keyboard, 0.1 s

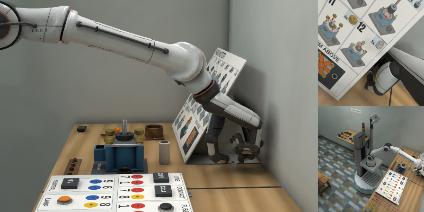R 184 377 1198, 0 100 0, 98 0 22, 9, tips 24 45 155, 25 89 157, 9 62 105, -14 57 93, -30 56 84. Base. Camera 390, 0 19 98, 100 0 0

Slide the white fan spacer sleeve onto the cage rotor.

> x7 thumb 0 2 0 index 0 -2 0
